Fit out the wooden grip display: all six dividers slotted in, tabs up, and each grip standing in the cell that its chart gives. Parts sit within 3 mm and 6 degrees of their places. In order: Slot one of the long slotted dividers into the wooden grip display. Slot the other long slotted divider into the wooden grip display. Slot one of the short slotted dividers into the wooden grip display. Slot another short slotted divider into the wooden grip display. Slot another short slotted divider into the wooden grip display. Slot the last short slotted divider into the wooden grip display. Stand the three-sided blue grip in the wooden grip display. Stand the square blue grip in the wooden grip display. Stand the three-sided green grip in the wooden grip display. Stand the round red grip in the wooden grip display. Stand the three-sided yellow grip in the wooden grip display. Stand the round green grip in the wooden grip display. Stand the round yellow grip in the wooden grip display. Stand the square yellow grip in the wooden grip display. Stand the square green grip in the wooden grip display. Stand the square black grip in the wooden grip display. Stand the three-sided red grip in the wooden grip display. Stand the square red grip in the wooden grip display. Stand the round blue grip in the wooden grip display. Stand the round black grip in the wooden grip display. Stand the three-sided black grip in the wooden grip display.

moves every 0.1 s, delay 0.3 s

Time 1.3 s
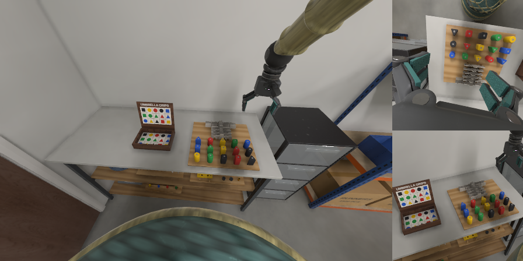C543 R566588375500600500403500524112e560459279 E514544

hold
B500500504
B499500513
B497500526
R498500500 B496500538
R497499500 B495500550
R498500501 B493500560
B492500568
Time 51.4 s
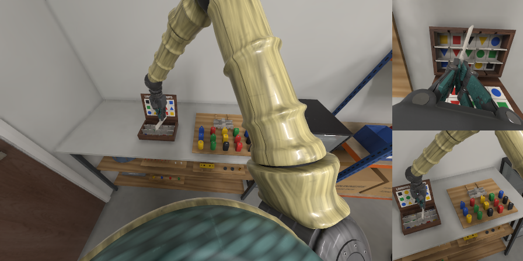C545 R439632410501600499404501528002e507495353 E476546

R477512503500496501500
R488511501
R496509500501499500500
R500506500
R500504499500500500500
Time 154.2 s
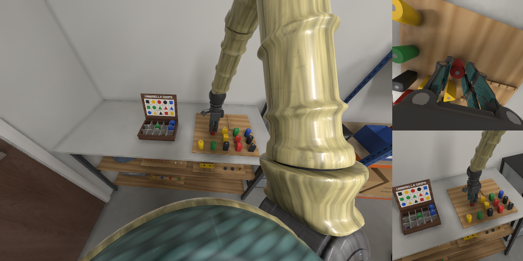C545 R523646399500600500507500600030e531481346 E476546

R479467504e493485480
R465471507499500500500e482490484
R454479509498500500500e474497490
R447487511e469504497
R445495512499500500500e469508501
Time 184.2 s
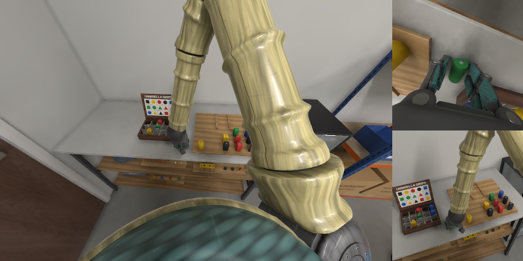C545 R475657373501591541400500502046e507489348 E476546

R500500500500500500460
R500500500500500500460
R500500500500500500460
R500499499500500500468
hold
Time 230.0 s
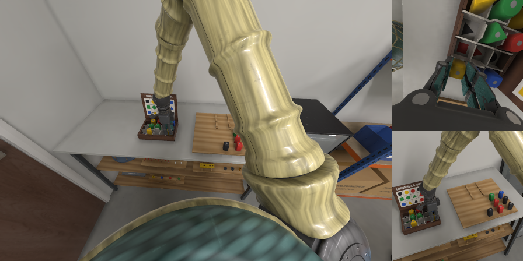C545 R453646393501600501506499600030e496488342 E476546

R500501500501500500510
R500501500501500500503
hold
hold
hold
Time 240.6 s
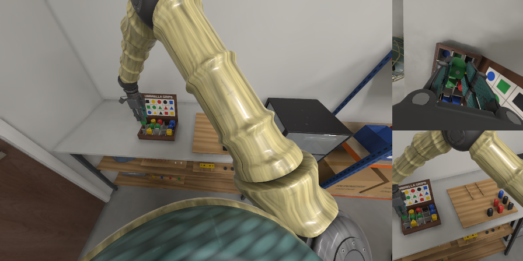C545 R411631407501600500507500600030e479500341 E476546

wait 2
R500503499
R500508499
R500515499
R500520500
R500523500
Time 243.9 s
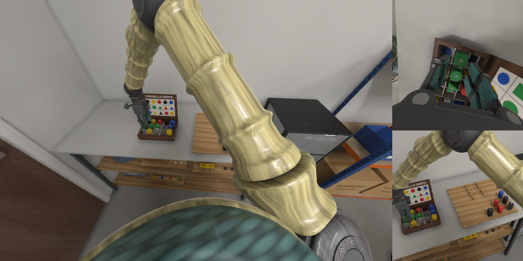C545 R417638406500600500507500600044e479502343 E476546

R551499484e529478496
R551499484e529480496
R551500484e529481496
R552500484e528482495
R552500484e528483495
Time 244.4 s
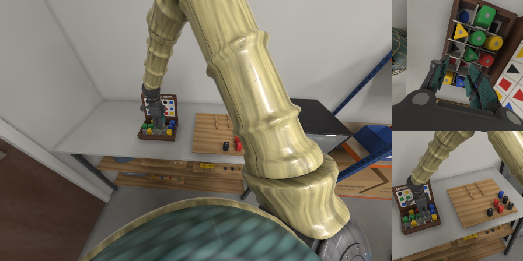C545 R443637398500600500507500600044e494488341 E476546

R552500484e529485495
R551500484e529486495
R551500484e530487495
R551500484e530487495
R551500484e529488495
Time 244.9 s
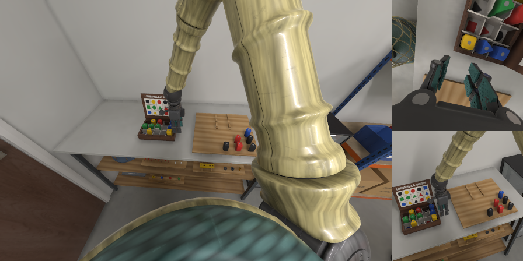C545 R471637389500600500507500600044e510479339 E476546

R552500484e530489494
R552499484e530490493
R552500484e530491493
R551500485e530492493
R551500485e530493493
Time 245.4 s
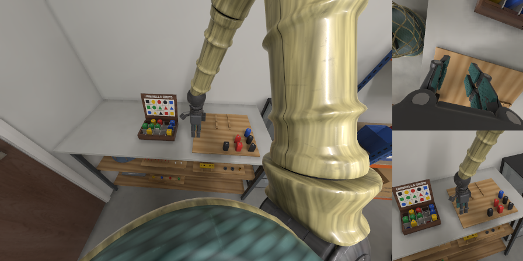C545 R499637381499600500507500600044e527472336 E476546

R550500485e530493492
R547500485e527495492
R541501487e523496493
R532502491e517498496
R523503494e510500499
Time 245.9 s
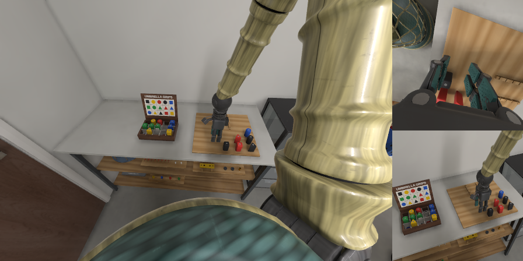C545 R526637372499600500507500600044e545468332 E476546

R513504496e503501502
R506505498e498502504
R502504499e496503504
R501503500e497502503
R500502500e498501502
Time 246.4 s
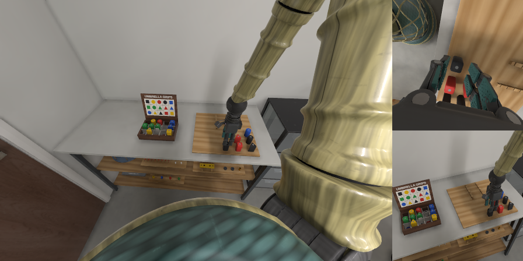C545 R539638368499600500507500600044e555468331 E476546

Re499501501
hold
hold
R500503499
R500508499
R499512500
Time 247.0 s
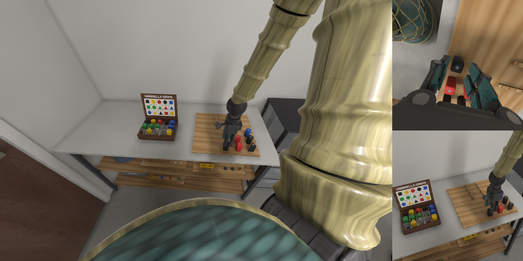C545 R539640368500600500507500600044e554468332 E476546

R499513500
R500511499
R500508500
hold
hold
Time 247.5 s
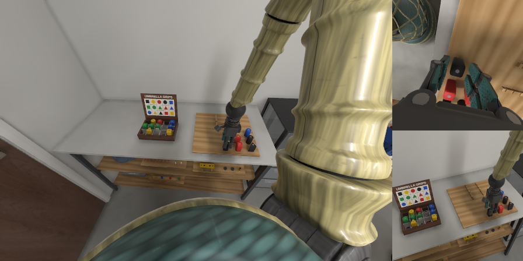C545 R539645368500600500507500600044e552471336 E476546

hold
R500500499500500500460
R500500499500500500460
R500500500500500500460
hold
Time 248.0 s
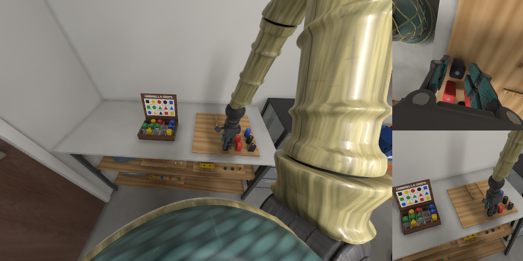C545 R539646368500600500507500600044e551473338 E476546

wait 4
R499497500
R499494500
R499487499
R498479500
R491471503e509483476
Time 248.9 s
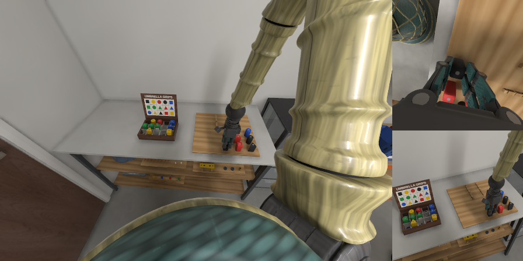C545 R539646368500600500507500600030e551473338 E476546

R481467507e506483475
R468471513499500500500
R457478517
R451487520498500500500
R449493521
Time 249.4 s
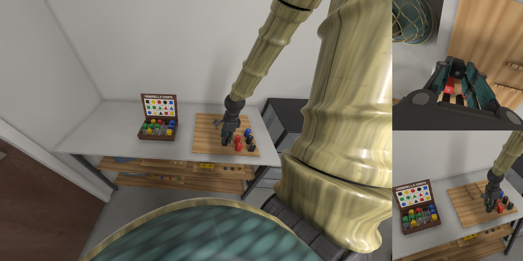C545 R535634370500600500507500600030e553466328 E476546

R448498521499500501500e477510515
R448500521
R449501521499500501500
R448500521499500501500
R448500521499500501500e474514515
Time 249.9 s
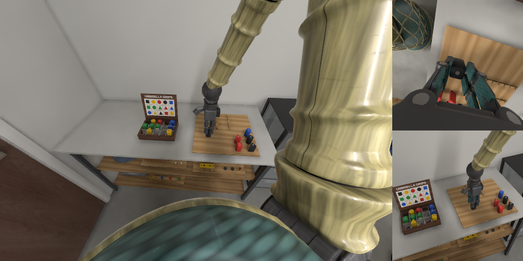C545 R510628380501600497507503600030e541466329 E476546

R449500521e475515515
R449501521499500501500
R449501521
R448500521
R448500521500500501500e472520512
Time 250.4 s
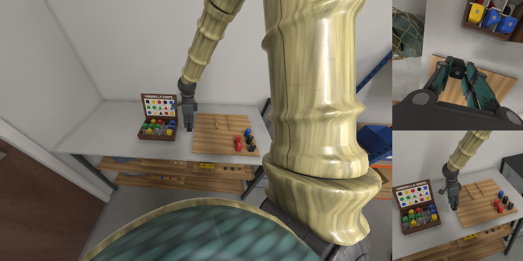C545 R483628391500600495507505600030e525473337 E476546

R449500521499500501500e474522513
R450501521e473523512
R449500521e471523511
R449500520500500500500e471525511
R449500521499500500500e471527511
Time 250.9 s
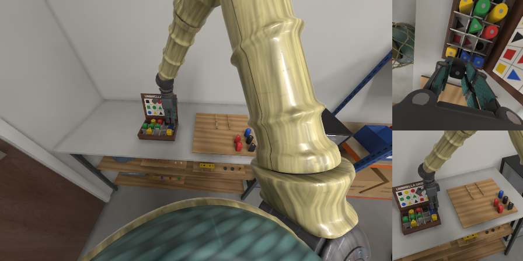C545 R455628402500600493507507600030e509483344 E476546

R450501521499500501500
R454501519
R459501516500500501500
R468502512
R478504509
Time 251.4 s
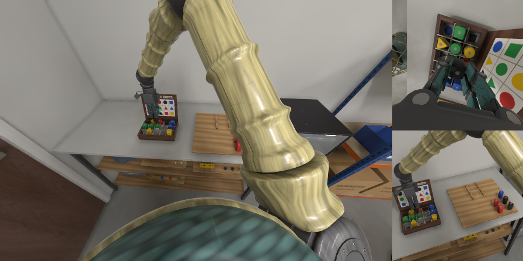C545 R427628413500600491507509599030e493498349 E476546

R488505506
R494504503
R498503501
R499503500
R500502500
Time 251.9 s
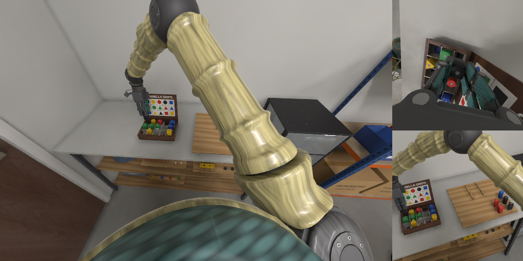C545 R412630419500600490507510599030e484509352 E476546

hold
hold
hold
hold
R500503500
R500508500
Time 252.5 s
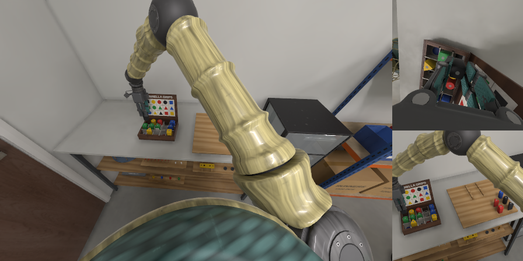C545 R411631420499600491507509599030e483510352 E476546

R500515499
R500520499e498512507
R500522500
R500522500
R500517500
R500512499
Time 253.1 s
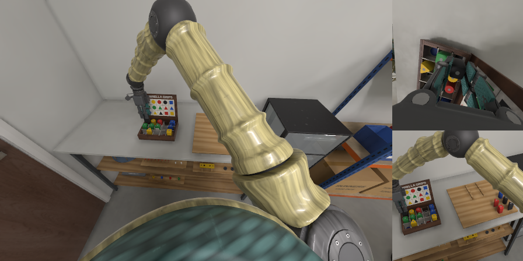C545 R411637420499600490507510599030e482513354 E476546

R500509499
R500507500
R500504500
hold
hold
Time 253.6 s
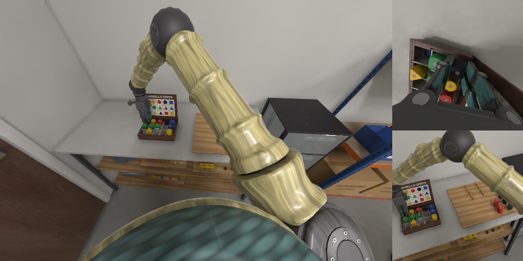C545 R411646420499600491507509599030e481518356 E476546

R500500500500500499510
R500500500499500499503
hold
R500500500
hold
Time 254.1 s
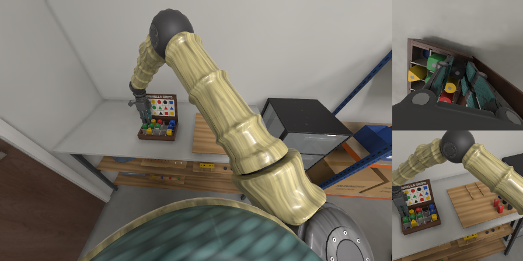C545 R411647420500600491507509599031e480519356 E476546

hold
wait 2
R500498500
R500495500
R501488500
R505482500501500500511
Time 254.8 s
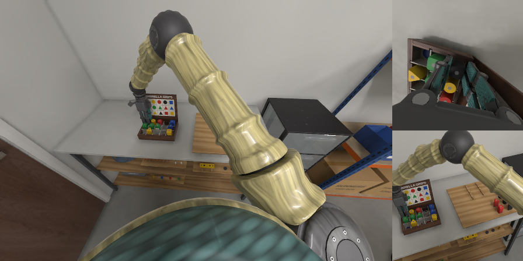C545 R411647420500599490507510599033e480519356 E476546

R517480497
R529483493e523474498
R540487491
R548492489500500500500
R551496487501500500500
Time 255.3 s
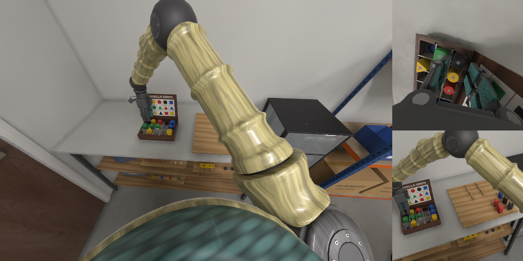C545 R416640419500600491507509599044e483513354 E476546

R552498486
R553500485e532476496
R554500486501500499500e533478496
R553500486e532479495
R553499485e531481494
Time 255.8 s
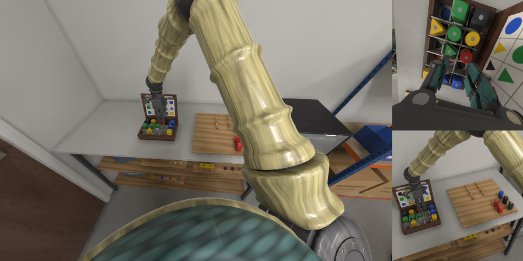C545 R442637413499600493507507599044e498497352 E476546

R553500486500500500500
R553500486501500500500
R553500486
R553499486501500499500e530486493
R552500486e531488493
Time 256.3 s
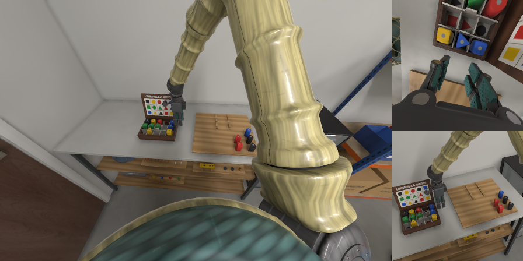C545 R471637405499600494507506600044e516487349 E476546

R553500486e531488492
R554500486501500499500e531489491
R553499486e531489491
R553500485501500499500e530490490
R553500486e530491490
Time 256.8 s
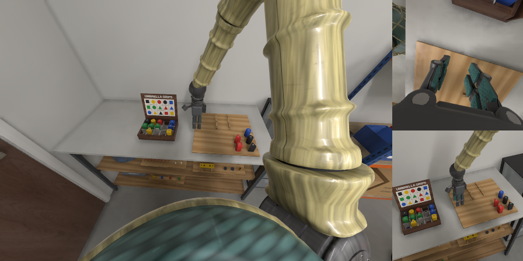C545 R500637398499600496507504600044e533479345 E476546

R553500486e531493489
R553499486501500499500e531493489
R553500485e531494488
R552500486501500499500e531495488
R548501487e528497488
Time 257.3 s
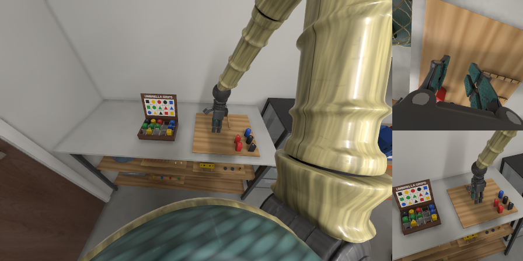C545 R528637390499600498507502600044e551474340 E476546

R543501489e524497490
R533502491501500499500e518499493
R523502494
R514504497
R507505499
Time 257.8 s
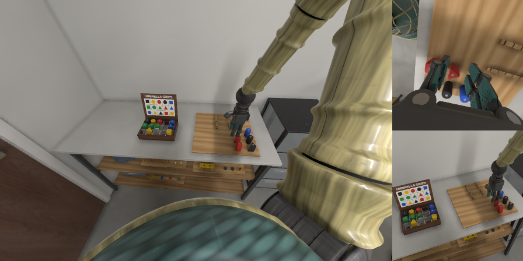C545 R554637383499600500507500600044e569472333 E476546

R502504500
R500503499
hold
hold
hold
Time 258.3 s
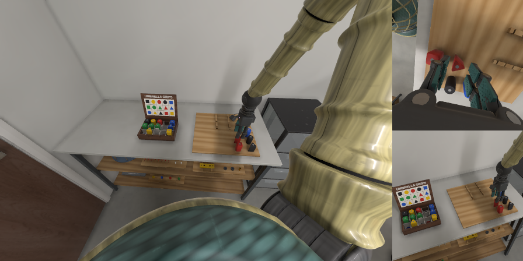C545 R559639382500600500507500600044e573473333 E476546

R499503500500500500496
R499506500
R499509500
R499511500
R500510500
R500507500
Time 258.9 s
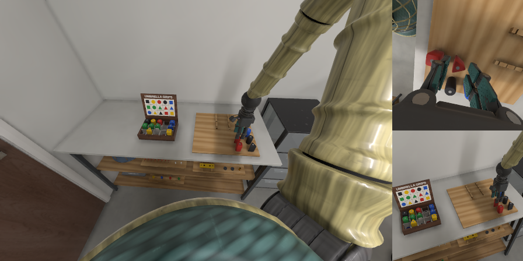C545 R559641382500600500507500600040e572474335 E476546

hold
hold
R499499500500500500477
hold
R500500500
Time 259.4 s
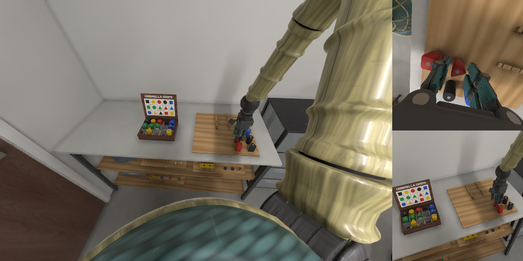C545 R559645382500600500507500600040e570476338 E476546

hold
hold
hold
R499498499
R499494499500500499504
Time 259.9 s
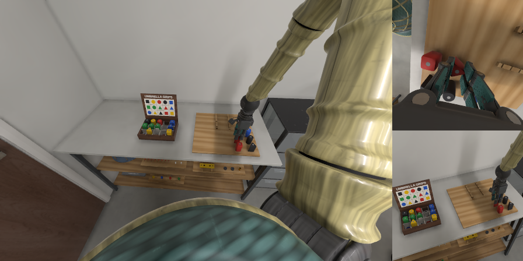C545 R559645382500600500507500600024e571476338 E476546

R499486500
R497478500e508488482
R489469502e506484477
R478466504e496483477
R464471507e483486485
R452479509e474491495
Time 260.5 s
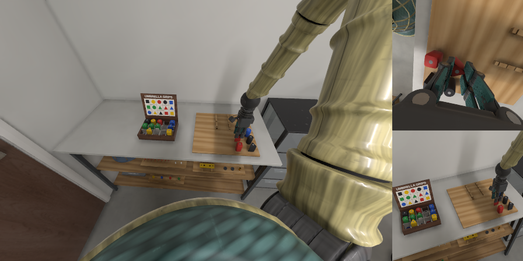C545 R559640382501600500507500600024e571473334 E476546

R446488512e467496504
R444495512e466501509
R443498512e466504511
R443499512e466505511
R443500511500500502500e466506511
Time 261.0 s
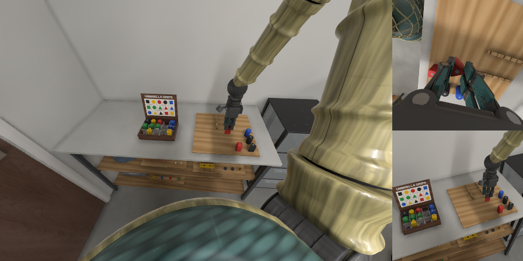C545 R539627386502600500507500600024e560467328 E476546

R443501511e466508511
R444501512e466509510
R444500512e466509509
R444500512e466510508
R443500511e466511507
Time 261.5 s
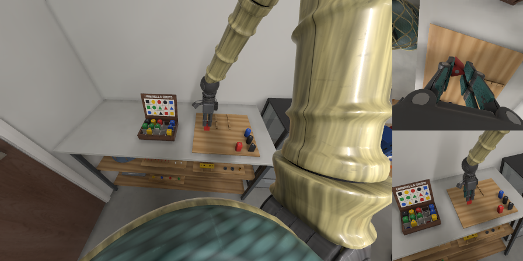C545 R508627392501600500507500600024e540469334 E476546

R443500512e466513507
R444500512e466513506
R445500512e467514506
R445500511e467515505
R449501510e470515505
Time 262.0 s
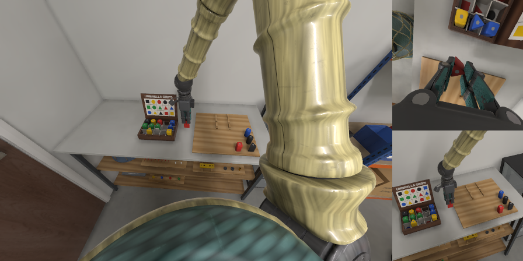C545 R478627398501600499507501600024e521475338 E476546

R454502509e473515504
R464503507e479513504
R475503506e485510504
R486504503e491507503
R493504501e495505502
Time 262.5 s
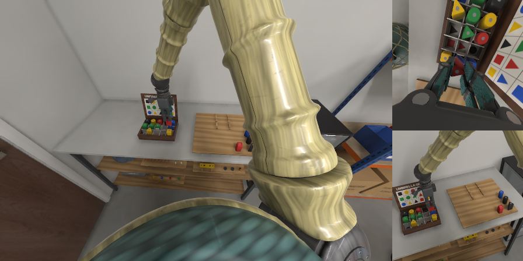C545 R450627404501600499507501600024e503483340 E476546

R497504500e498503502
R500503500
R501502500
hold
hold
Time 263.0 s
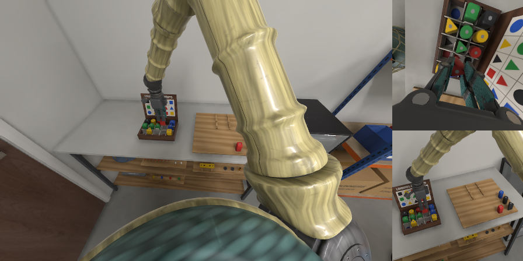C545 R442630405500600500507500600024e498487342 E476546

R500503500
R501507500
R501515500500499500500
R500520500
R500523499
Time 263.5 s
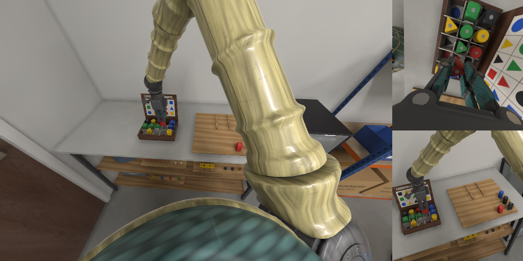C545 R443631406500600500507500600024e498487342 E476546

R500522499
R500517500
R500513500
R500509500e499506504
R500507499e499505503
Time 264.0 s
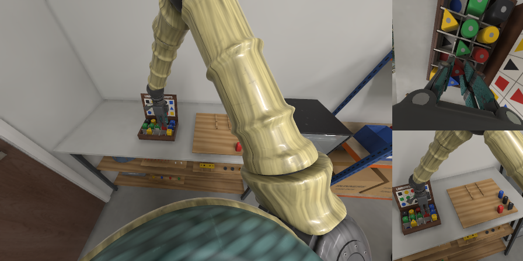C545 R443642405500600499506501600024e495493346 E476546

Re499502502
R500501500
hold
hold
R500500500500500500510
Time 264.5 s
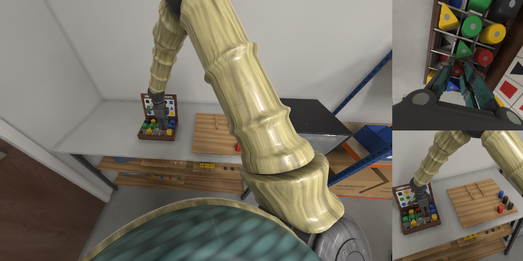C545 R443646405500600500506500600024e494496348 E476546

R500500500500500500506
hold
hold
hold
hold
R500498499
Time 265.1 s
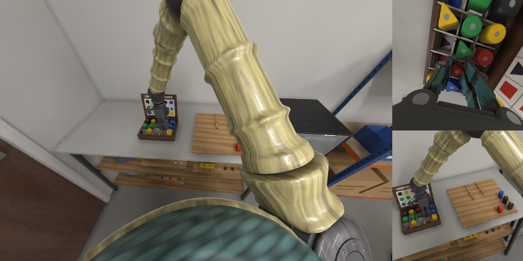C545 R443646406500600500506501600030e494496348 E476546

R500495499
R502488499
R505483498500500500514
R517482494
R531485490e523480492
R542490486e529479493
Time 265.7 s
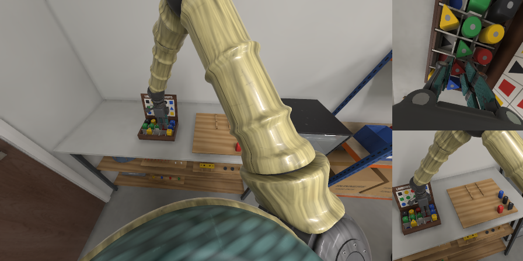C545 R443644405500600500506500600030e494494347 E476546

R548495484e530480494
R551498482e531482494
R553499481e531483494
R554500481e531485494
R554500482e531486494
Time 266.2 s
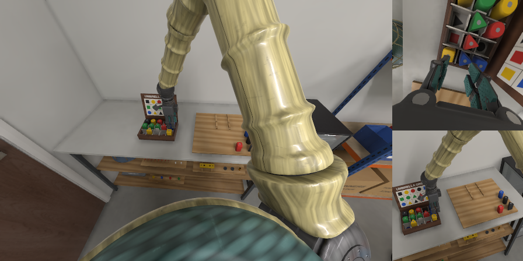C545 R460637400499600500506500600044e506484343 E476546

R553500482500501499500e531487493
R554499482e531488493
R554499482e532489493
R553500482
R554501482
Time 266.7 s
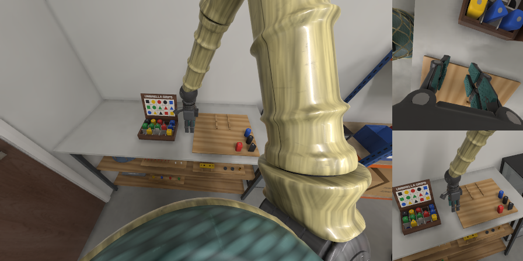C545 R489637390499600500507500600044e524476339 E476546

R554500482
R553500482
R554500482e534494490
R553500483e535495489
R553500483e533495489
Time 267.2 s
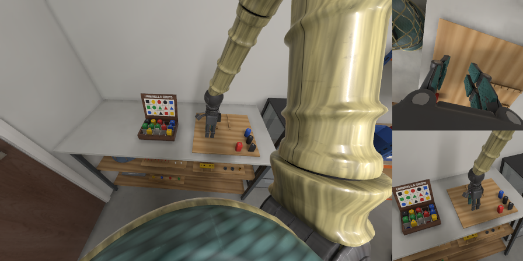C545 R518637380499600500507500600044e542470335 E476546

R549500483e529496489
R544500485e526497490
R534502489e518499494
R524503493e511500498
R514504496e504502501
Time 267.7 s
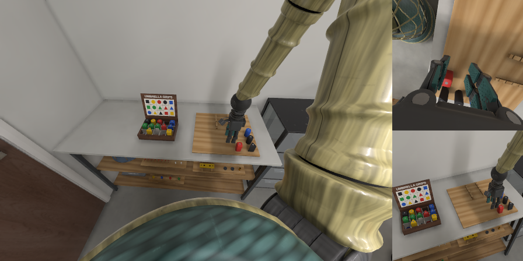C545 R546637371499600500507500600044e561467329 E476546

R508504498e499502503
R503504499e497502505
R500503500e497502504
R500502500
hold
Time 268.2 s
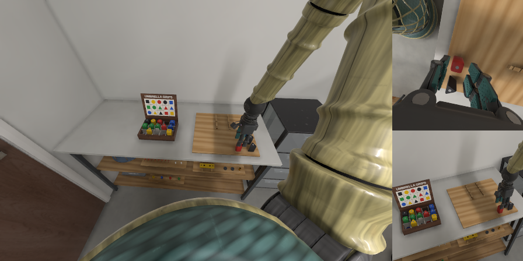C545 R558639367499600500507500600044e569468328 E476546

hold
hold
R499504500
R499508500
R500512501
